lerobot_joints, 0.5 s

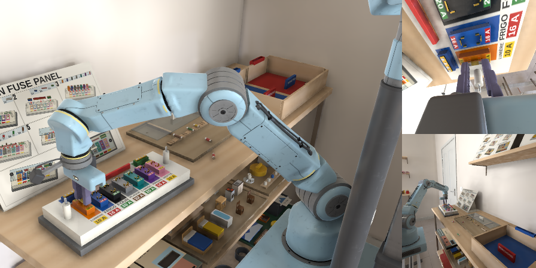R joints -53 42 -20 71 -9 82 102, 512 408 84, 0 1 -100, -100 5 0, 22. Torso joints 425. Base. Camera -158 892 677, 50 -73 -47, -81 -59 5
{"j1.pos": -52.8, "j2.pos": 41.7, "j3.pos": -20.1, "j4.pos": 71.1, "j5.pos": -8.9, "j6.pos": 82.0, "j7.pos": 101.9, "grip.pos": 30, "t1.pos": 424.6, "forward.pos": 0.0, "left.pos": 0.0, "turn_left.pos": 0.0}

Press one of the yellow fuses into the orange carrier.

{"j1.pos": -53.0, "j2.pos": 42.6, "j3.pos": -20.1, "j4.pos": 72.2, "j5.pos": -8.1, "j6.pos": 80.0, "j7.pos": 102.6, "grip.pos": 0, "t1.pos": 424.1, "forward.pos": 0.0, "left.pos": 0.1, "turn_left.pos": 0.0}
